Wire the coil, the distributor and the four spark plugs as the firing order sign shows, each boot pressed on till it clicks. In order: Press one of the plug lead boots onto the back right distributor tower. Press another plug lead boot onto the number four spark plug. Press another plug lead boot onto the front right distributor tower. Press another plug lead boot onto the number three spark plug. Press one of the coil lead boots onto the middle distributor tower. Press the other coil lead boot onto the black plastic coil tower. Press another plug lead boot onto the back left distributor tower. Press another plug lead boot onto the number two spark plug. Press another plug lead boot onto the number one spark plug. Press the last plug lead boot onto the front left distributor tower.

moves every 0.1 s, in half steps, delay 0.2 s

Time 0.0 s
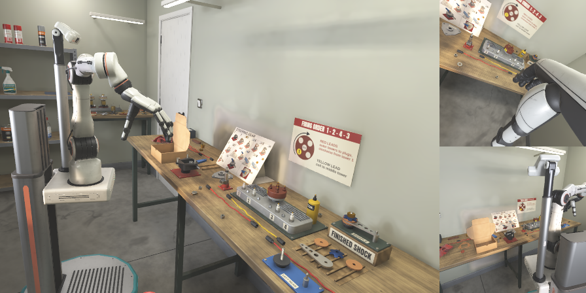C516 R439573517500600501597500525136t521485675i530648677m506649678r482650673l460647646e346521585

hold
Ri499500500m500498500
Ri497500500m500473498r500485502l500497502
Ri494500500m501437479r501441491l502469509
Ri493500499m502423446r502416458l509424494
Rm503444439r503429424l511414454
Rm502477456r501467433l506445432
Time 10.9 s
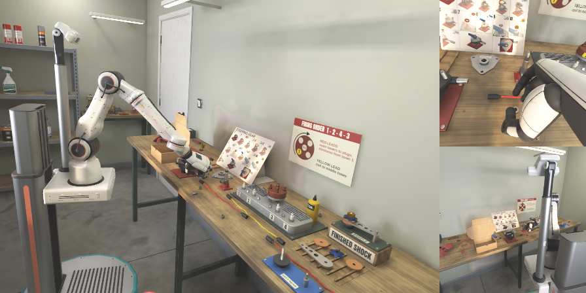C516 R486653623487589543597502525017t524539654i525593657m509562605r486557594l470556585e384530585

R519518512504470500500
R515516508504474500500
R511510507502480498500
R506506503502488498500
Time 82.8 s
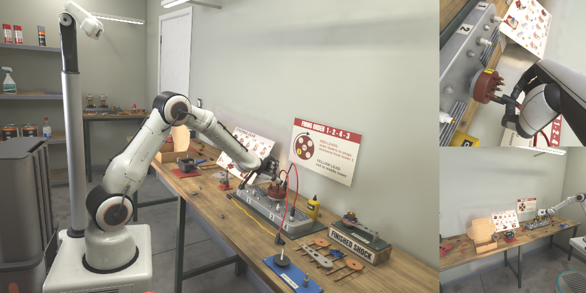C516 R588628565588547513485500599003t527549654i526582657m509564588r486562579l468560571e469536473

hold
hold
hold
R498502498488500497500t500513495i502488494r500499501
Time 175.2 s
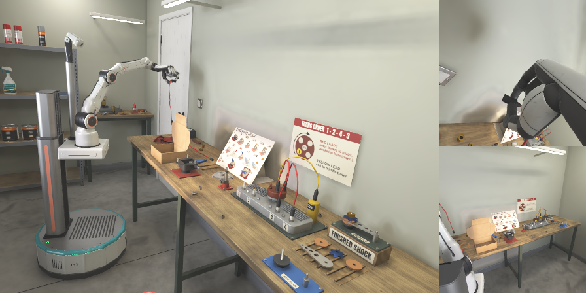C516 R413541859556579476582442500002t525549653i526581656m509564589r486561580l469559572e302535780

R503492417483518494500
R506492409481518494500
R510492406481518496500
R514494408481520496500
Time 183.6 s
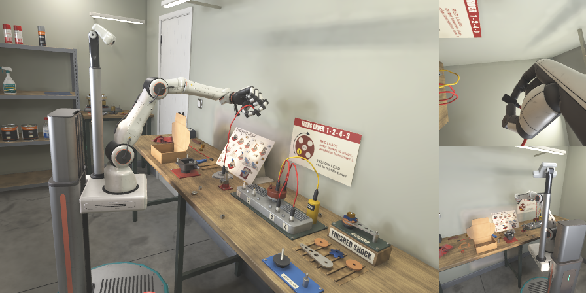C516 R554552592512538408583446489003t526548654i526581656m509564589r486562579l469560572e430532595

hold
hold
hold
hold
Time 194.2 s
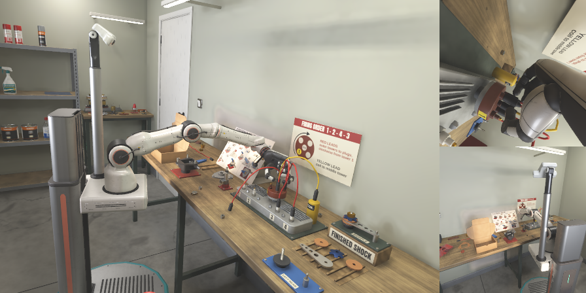C516 R589636578484535408598513487017t524540655i524594656m509561603r486557590l469555582e473584602

hold
hold
R499496506
R500494514
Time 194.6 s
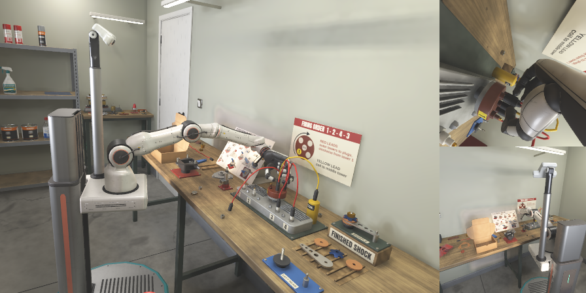C516 R589636578484535408598513487016t524540655i524593656m509562605r486557594l470555584e473584602

R503488526500498498500
R508482533502496496500
R515470543503494490500
R521462544502490484500
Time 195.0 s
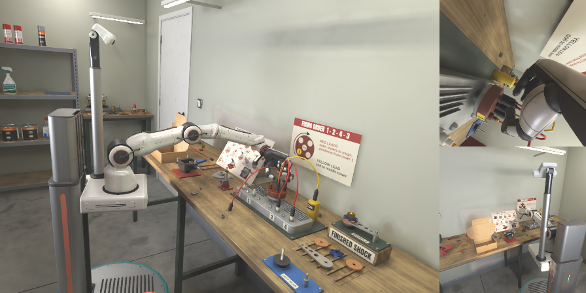C516 R591634584485535408599512489016t524540655i524593656m509562605r486557594l470555584e473588605

R520458540502486482500
R513456529504486481500
R494466517503484488500
R474480505500484496500
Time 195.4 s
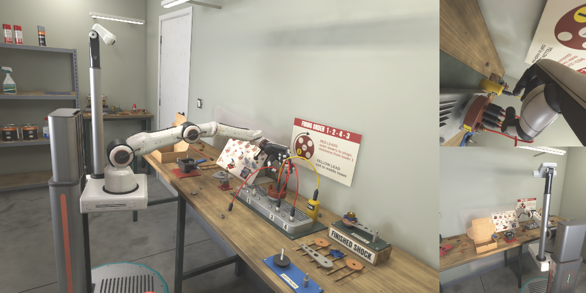C516 R596626593498538408600499497016t524540655i524593656m509562605r486557594l470555584e471584607

R457488495498486502500
R442494486501486506500
R434496481501486508500
R423498478501488508500
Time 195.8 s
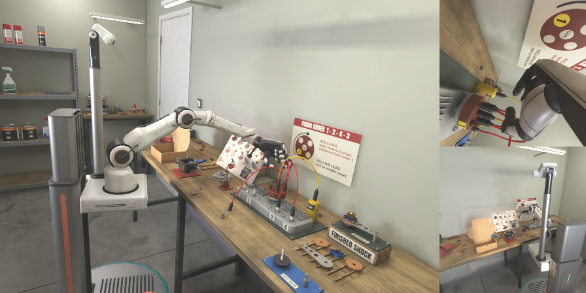C516 R588623593509537408600499509016t524540655i524593656m509562605r486557594l470555584e461562604

R417502477505488506500
R411502475509486505500
R406500472513486505500
R408504472514488502500
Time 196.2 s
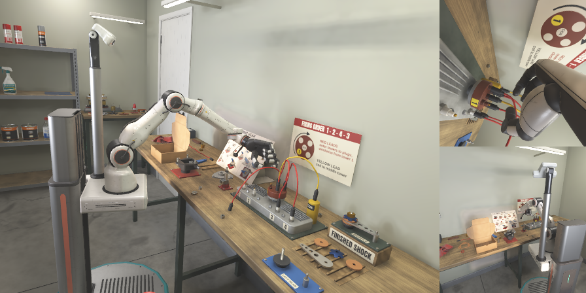C516 R571623589519540410598502521016t524540655i524593656m509562605r486557594l470555584e446542597

R412514469516490502500
R420528468515494506500
R426542466513498509500
R432554467507500511500
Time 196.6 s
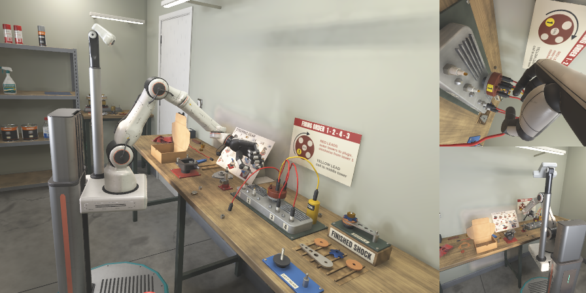C516 R553626584527549417595500531016t524540655i524593656m509562605r486557594l470555584e429530588

R436560467502500514500
R438564466498502516500
R440564466496502519500
R442560470496502517500
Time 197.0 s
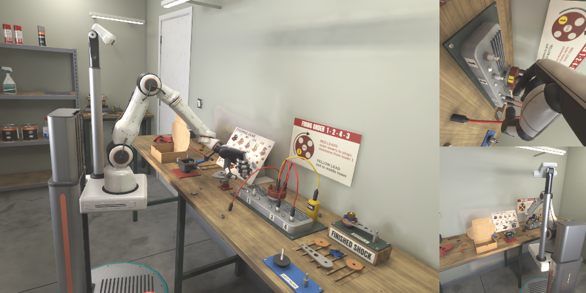C516 R538639577523554419594508532016t524540655i524593656m509562605r486557594l470555584e424528585

R447552474496502515500
R457540478495502513500
R472526485497502508500
R485514492
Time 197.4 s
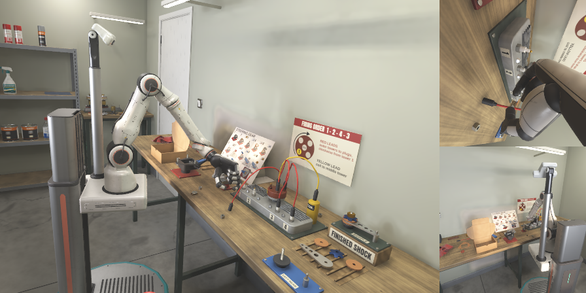C516 R527651572517553417593519531016t524540655i524593656m509562605r486557594l470555584e425528585

R494504497500500502500
hold
hold
R506486501502500498500
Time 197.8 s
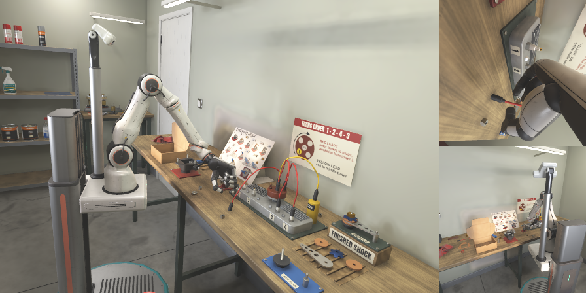C516 R525653571516553416593521531016t524540655i524593656m509562605r486557594l470555584e425528585

R513472505503500494500
R519452510505500489500
R526436513507496487500
R532424515509492489500
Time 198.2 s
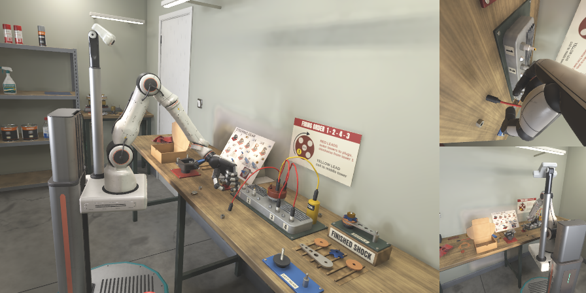C516 R528647572518554417594517531016t524540655i524593656m509562605r486557594l470555584e423527584

R534422514507486491500
R534424514506478495500
R530430515506472499500
R527438511504470502500
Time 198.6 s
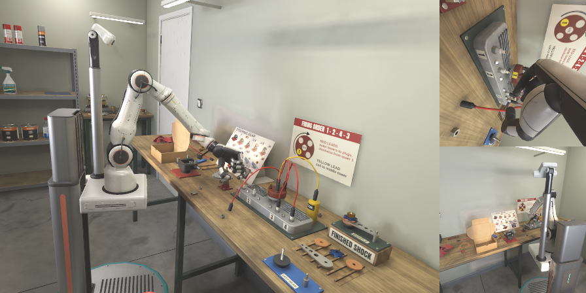C516 R536631576530556423590509542016t524540655i524593656m509562605r486557594l470555584e413524579

R525444507502466502500
R520450500500466502500
R513458487500466502500
R503472468498468504500
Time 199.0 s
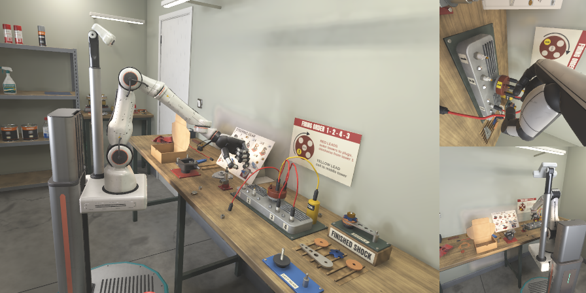C516 R543619579546558433578510562016t524540655i524593656m509562605r486557594l470555584e404522574

R493488452497470506500
R486506447497470506500
R481522450497470506500
R474540461499472510500
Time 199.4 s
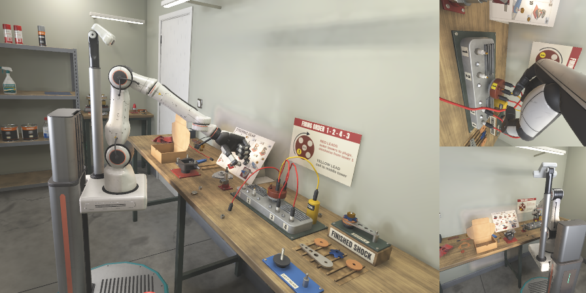C516 R542616571559559445560514579016t524540655i524593656m509562605r486557594l470555584e396521572

R471552469499472510500
R469560473501470510500
R467564473503468510500
R467566473507468507500
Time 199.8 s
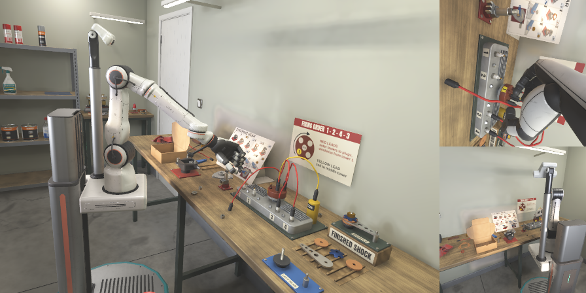C516 R537626565567562459539517590016t524540655i524593656m509562605r486557594l470555584e398521571

R467566473508470503500
R467566473510472501500
R467564473514474498500
R469560475516476496500
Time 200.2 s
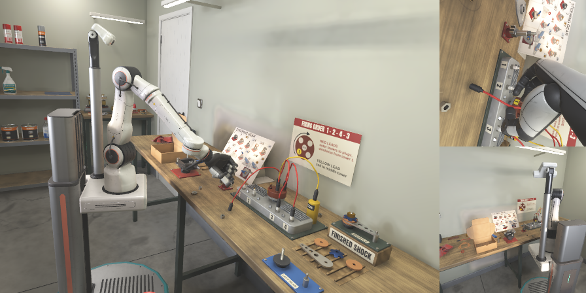C516 R530640560573565480516512598016t524540655i524593656m509562605r486557594l470555584e408522566

R473554477515480494500
R480540484512486495500
R487524491506492497500
R494510497
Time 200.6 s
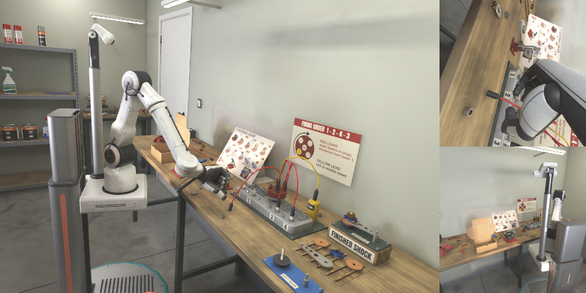C516 R524651556578563499501501600016t524540655i524593656m509562605r486557594l470555584e420526556

hold
hold
hold
hold
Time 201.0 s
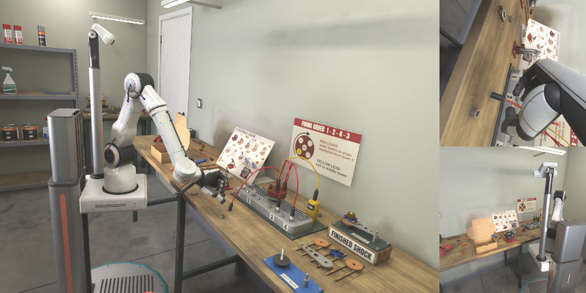C516 R523652556578563500500500600016t524540655i524593656m509562605r486557594l470555584e421527555

R500500500
R500500502
R500500502
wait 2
R507512507502498500500
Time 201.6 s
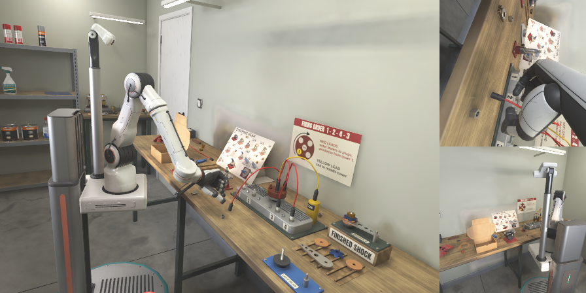C516 R524653556578563500500500600016t524540655i524593656m509562605r486557594l470555584e422527555

R514526515504494502500
R525542523504492502500
R531550527504490502500
R533546525
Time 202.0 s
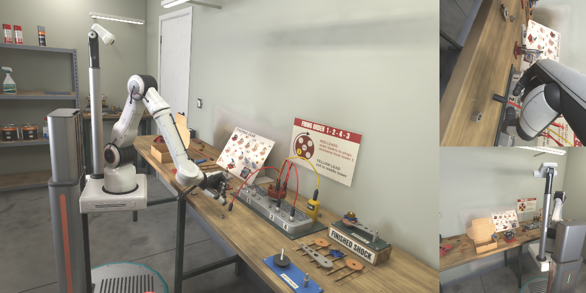C516 R527658559577563504497498600016t524540655i524593656m509562605r486557594l470555584e428530552

R530530515502496500500
R519516508
R512508503
hold
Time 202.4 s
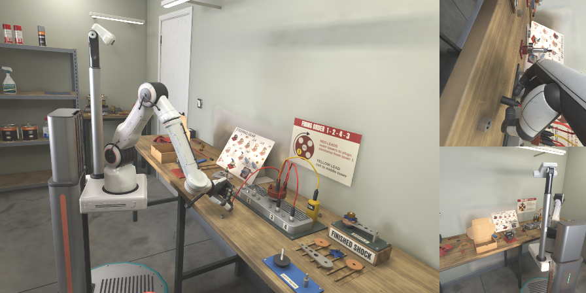C516 R533666563576564508493496600016t524540655i524593656m509562605r486557594l470555584e438536550

R502500500
hold
R498498500
Rt500502500i500498500
Rt500504500i500495500
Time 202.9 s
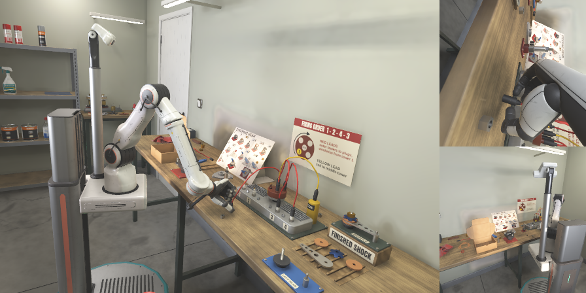C516 R534666563577564508493496600016t524540655i524593656m509562605r486557594l470555584e439537550

Rt500504500
Rt500503500i500495500
Rt500502500i500495500
Rt500502500i501495500
Rt500503500i501495500
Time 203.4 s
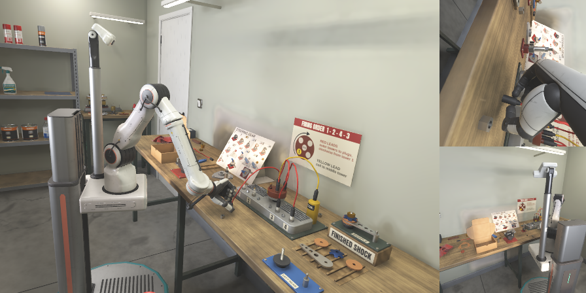C516 R534666563577564508493496600010t524544655i525588657m509562605r486557594l470555584e439537550

Rt500503500i501495500
Rt500504500i500495500
Rt500502499i500497499
Rt501509496i501491495m500500496r500501497l500501497
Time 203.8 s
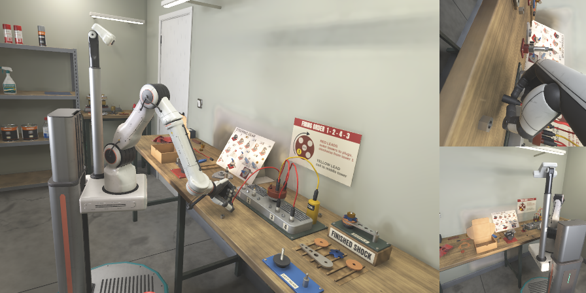C516 R534666563577564508493496600005t524547655i526583657m509562605r486557594l470555584e439537550

Rt502515492i503485491m500499495r500500496l501500496
Rt502517491i503484490r500500496l501501496
Rt502518492i503483491m500500495r500500496l501501496
Rm500500495r500500496
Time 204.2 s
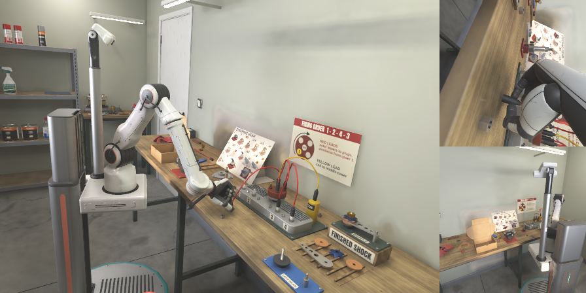C516 R534666563577564508493496600002t524548654i526581656m509562601r486557590l470556581e439537550

Rr500500496l500501497
Rm500500496r499501496l500501497
Rm500500496r499501496l500501497
R500490500
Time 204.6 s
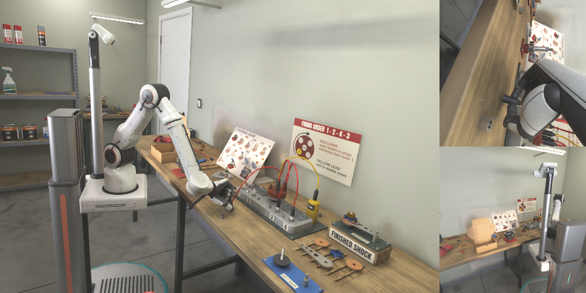C516 R534666563577564508493496600001t524549654i526581656m509561596r486557586l470557577e439537550

R500480500m500501496r500501497l500501497
R505468506
R511458513500502498500
R523448524499502494500m500502498r499502498
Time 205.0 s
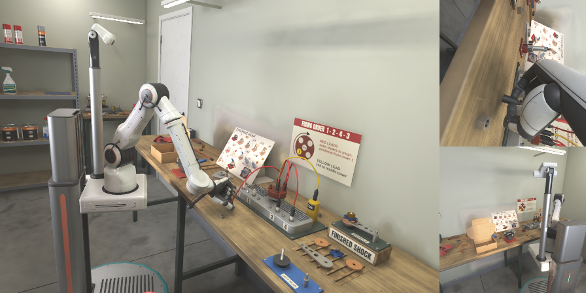C516 R535664563577564508493496600001t524549654i526581656m509562591r486558582l469559574e437535551

R534442533499502490500
R545440541498502486500
R552442549498504484500
R554444553498504484500
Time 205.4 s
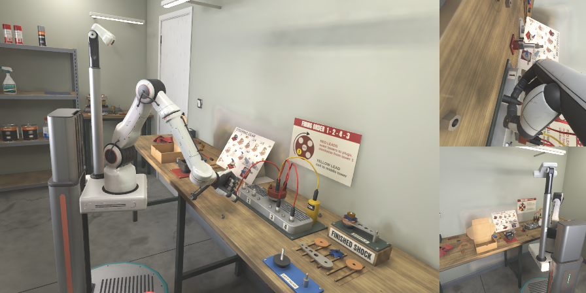C516 R541652569580560506494498600002t524549654i526581656m509564589r485560580l469559573e432531557

R552448551500504486500
R551456543500504486500
R548470533499502488500
R539488522499500492500
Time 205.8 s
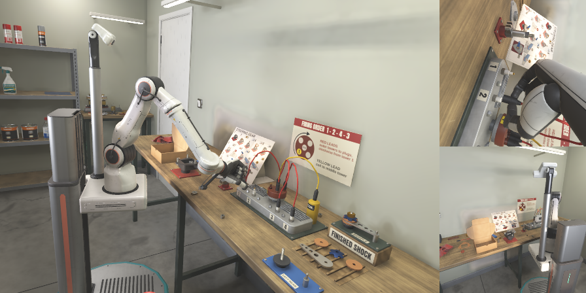C516 R554640579586551502498499600002t524549654i526581656m509564589r485560580l469559573e431530562

R531500511
R521506504
R510506501
R504502500
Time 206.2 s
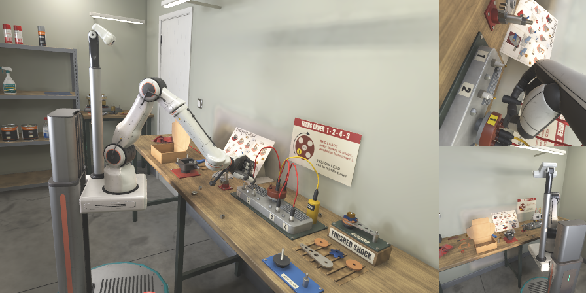C516 R562638584588548501498500600002t524549654i526581656m509564589r485560580l469559573e436532563

hold
hold
hold
hold
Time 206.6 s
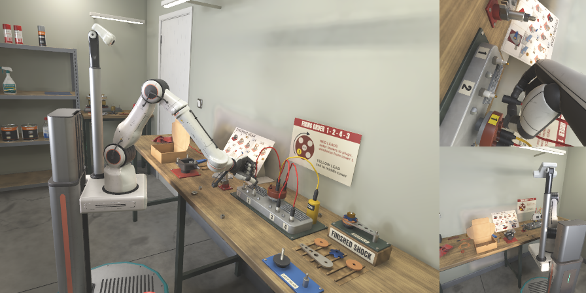C516 R564639584588548502498500600002t524549654i526581656m509564589r485560580l469559573e437533563

hold
R496496498
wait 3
R502506500504500496500t504520491i505479488m500499501r500501500
R504514498505500491500t505529485i506472482
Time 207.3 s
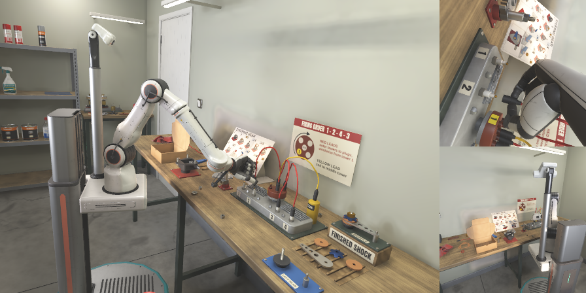C516 R563639583588548502498500600002t524549654i526581656m509564589r485560580l469559573e436532563

R502516498503500494500t505530484i506471481
R500512498t505531484r500501499
R498510500
R498510500
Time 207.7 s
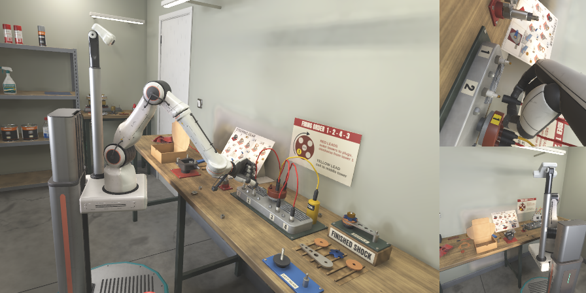C516 R564642583590544503498498600001t524549654i526581656m509563589r486560580l469559573e440535562

R498514500i506470480m500501499
R498514498
R498516498
R498516496
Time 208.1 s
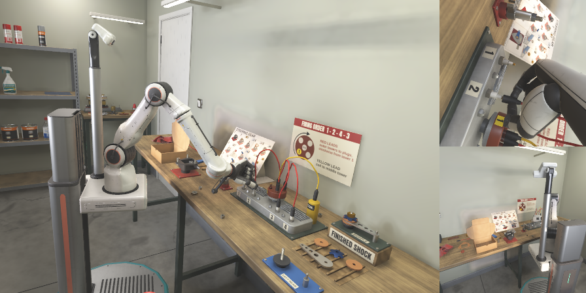C516 R564644583590544503498498600001t524550653i526581656m509564589r486561580l469559572e442536562

R499522494
R499524492
R499528490
R497528490
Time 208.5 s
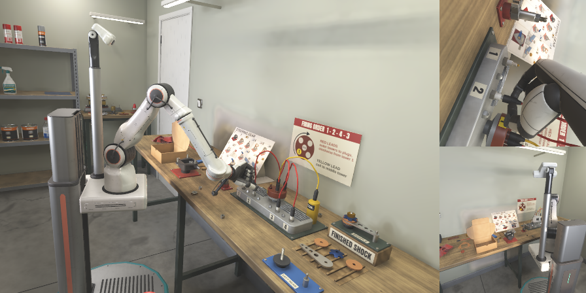C516 R565647583590544503498498600001t524550653i526581656m509564589r486561580l469559572e444537561

hold
hold
hold
R497514494
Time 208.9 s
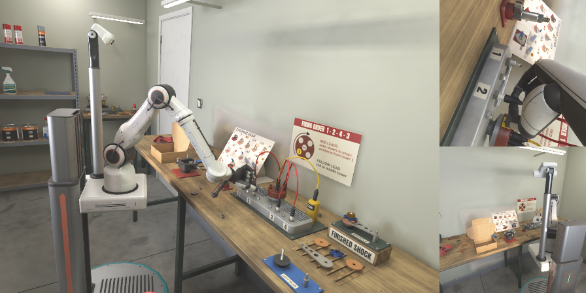C516 R565648583590543503498497600001t521551653i526582656m509564589r486561580l469559572e445538561

R498504496
R498498496
R500492496
R500492496
hold
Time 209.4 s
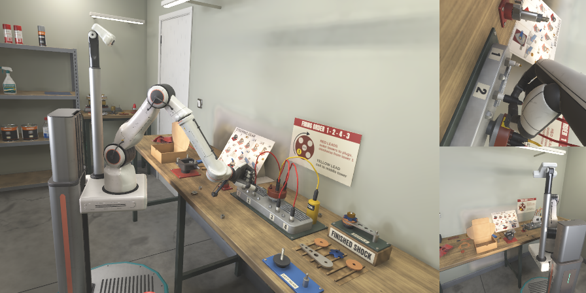C516 R565648583590544503498497600001t522551653i526582657m509564589r486561580l469559572e444537561

hold
Rt502516493i503483491
Rt499500500i500499500
Rt500499500i500501500
Rt500498500
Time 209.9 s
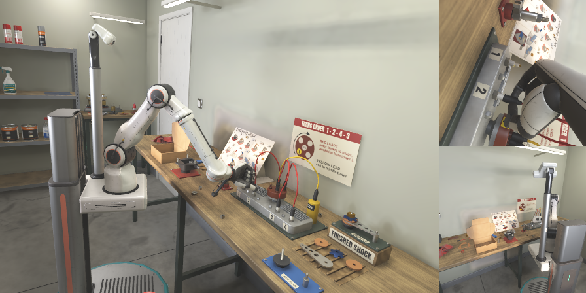C516 R564648583590544503498498600002t522550654i525583657m509564589r486561580l469559572e444537561

Rt500498499i500501499
Rt500498499i500501499
Rt500491500i499509499m500498506r500497504l500499502
Rt501492501i499510499m500497510r500495505l501497508
